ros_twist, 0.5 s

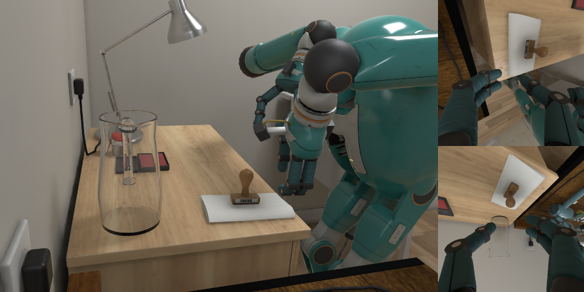R 446 222 175, 56 27 -78, -44 90 0, 50, tips 0 -35 145, 12 32 146, -12 33 146. L 484 391 123, -6 -49 -87, -10 -86 49, 31, tips 0 24 146, 12 -23 146, -12 -24 147. Camera 779 946 372, -27 -91 -31, -96 27 5

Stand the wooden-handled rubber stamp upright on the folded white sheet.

right_twist: {linear: {x: -0.004, y: -0.001, z: 0.014}, angular: {x: 0.00, y: 0.00, z: 0.00}}
right_gripper: {position: 0.051}
right_thumb: {thumb_x: 0.000, thumb_y: 0.000, thumb_z: 0.000}
right_index: {index_x: 0.000, index_y: 0.000, index_z: 0.000}
right_middle: {middle_x: 0.000, middle_y: 0.000, middle_z: 0.000}
left_twist: {linear: {x: 0.000, y: 0.000, z: 0.000}, angular: {x: 0.00, y: 0.00, z: 0.00}}
left_gripper: {position: 0.031}
left_thumb: {thumb_x: 0.000, thumb_y: 0.000, thumb_z: 0.000}
left_index: {index_x: 0.000, index_y: 0.000, index_z: 0.000}
left_middle: {middle_x: 0.000, middle_y: 0.000, middle_z: 0.000}
